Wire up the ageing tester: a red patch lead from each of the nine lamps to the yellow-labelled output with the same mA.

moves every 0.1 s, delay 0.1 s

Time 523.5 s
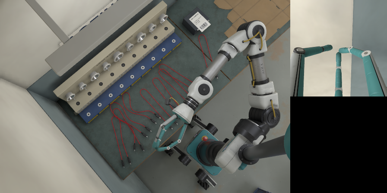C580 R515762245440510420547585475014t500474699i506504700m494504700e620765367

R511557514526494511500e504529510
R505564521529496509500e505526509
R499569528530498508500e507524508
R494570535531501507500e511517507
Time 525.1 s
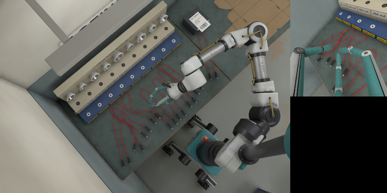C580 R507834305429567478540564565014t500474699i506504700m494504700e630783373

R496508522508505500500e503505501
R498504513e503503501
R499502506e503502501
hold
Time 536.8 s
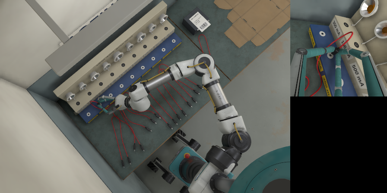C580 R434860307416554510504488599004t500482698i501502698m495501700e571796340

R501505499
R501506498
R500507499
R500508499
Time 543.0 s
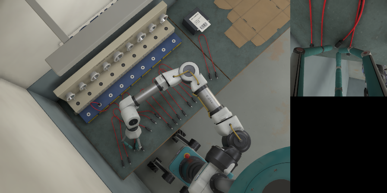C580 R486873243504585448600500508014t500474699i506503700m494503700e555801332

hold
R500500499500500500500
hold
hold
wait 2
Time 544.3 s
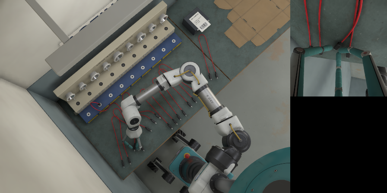C580 R486876244503585447600500506014t500474699i506503700m494503700e557804333

R500510502
hold
Ri501501500
Ri504501500
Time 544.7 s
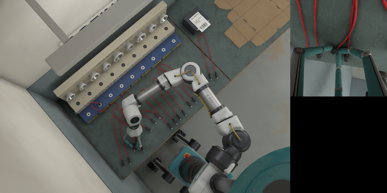C580 R486879245503585447600500506013t500474699i503503699m493503700e557805333

R500501498i506501501
Ri508501502
Rt500504500i499498501m506497499
hold
Rt500504500m506497499
Rt500504500i498498501m507497499
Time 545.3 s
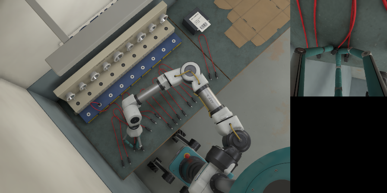C580 R486879245503585447600500506009t500477699i503503699m494502701e557805333

Rt500504500
Rt500499500i497498500
R500495498502500500500i496497500m505499498
R499485497506500500500i499499500
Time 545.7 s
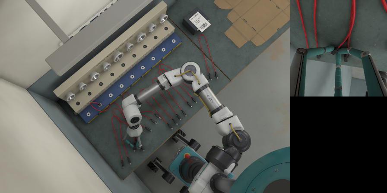C580 R487878245503585447600500506009t500478700i503502699m494502702e557805333

R493477500511495501500t500515496i484490492m522489489
R484474507516488502500t500529490i468482480m537480478
R475475515519481504500t500528490i467482480m537480478e465459475
R468477520522477505500
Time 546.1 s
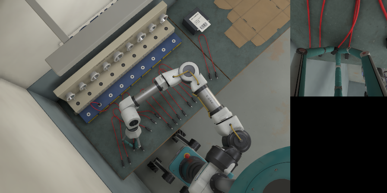C580 R484873247505591458599500513005t500481698i503501699m496501701e550794329

R465478523523474507500
R464478524523472509500
R465479525523472511500
R465480525522472512500
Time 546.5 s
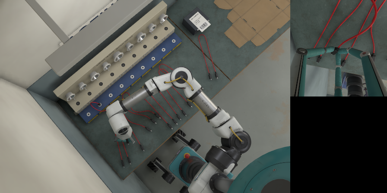C580 R473866257507598484591501542004t500481698i503501699m496501701e539782319

R466481526521472514500
R467483526519472516500
R468485527518472517500
R469487527517472519500
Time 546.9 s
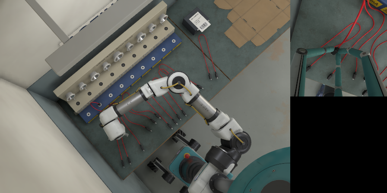C580 R461861268493599507573501568004t500481698i503501699m496501701e537774315

R469489528515472520500
R469490529513472521500e521494518
R469492530511472522500e525500523
R469493531510472523500e530506528
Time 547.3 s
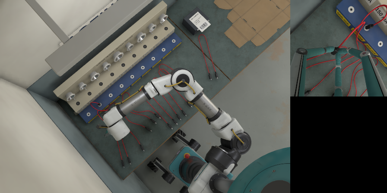C580 R449857279467593517548501588004t500481698i503501699m496501701e543770319

R468494531508472524500e533513531
R467495532506472524500
R463500528505476526500t500527490i466481479m539479476
R458509521504483528500
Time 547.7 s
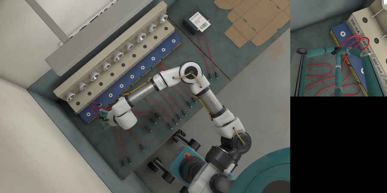C580 R436855289439579510517501598004t500481698i503501699m496501701e554776329

R457514512503490528500t500531487i462478475m543477472
R462516504501495524500t500534486i458476472m547474468
R472512500501498517500t500535485i457475470m548473466
hold
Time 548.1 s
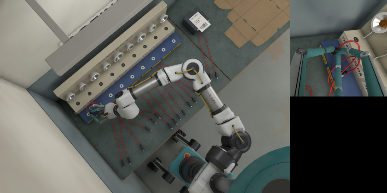C580 R421858294419558504505500600004t500482698i502502699m496501701e555789331

Rt500532487i460477473m545475469
Rt500524492i469481481m537480478
R500499498
hold
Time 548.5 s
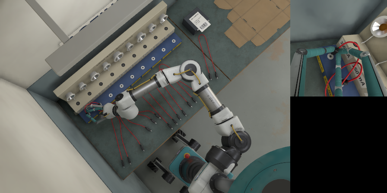C580 R418859294416553504505500600004t500482698i502502699m496501701e554791331

hold
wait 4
R500500498501500500500
R500501498503500500500
R500502497505500500500
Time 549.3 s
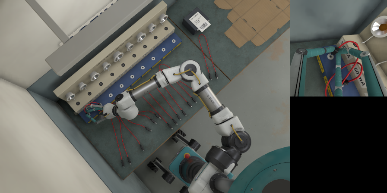C580 R418859294416553505505499600004t500482698i502502699m496501701e554791331

R500503497506500499500
R500503497506500499500
R500503498505500499500
R500503498504500499500t500525491
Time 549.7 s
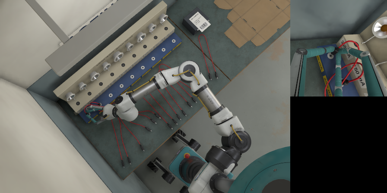C580 R418860294416554508505493600004t500482698i502502699m496501701e552791330

R501504498
R501505499
R501506499
R500507499
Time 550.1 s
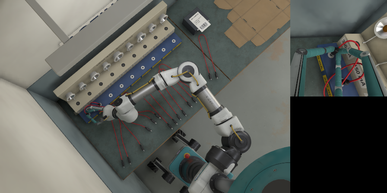C580 R418862293416554509505491599004t500482698i502502699m496501701e551792330

R500508499
R500511499t500526490i466480479m539479476
R500514500t500530488i462478475m542476472
R501517501t500533486i458476471m546474468
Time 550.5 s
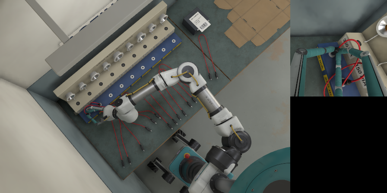C580 R418863293416554509505491599004t500482698i503502699m497502700e551794330

R501518501t500535485i456474469m547473466
R501518502t500534486i455474469
hold
R500509501
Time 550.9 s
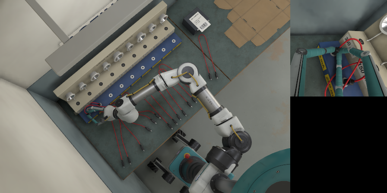C580 R418865293416553509505491599004t500484697i505502699m499503700e551796330

R500503501e498496499
R499499500e499493499
R500496500e499492499
R500496499
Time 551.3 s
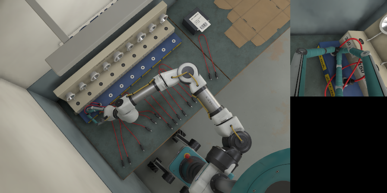C580 R418865293416554509505491599004t500483697i505502699m499502700e551794330

R500496499
hold
hold
Rt500502498i485491492m518488489
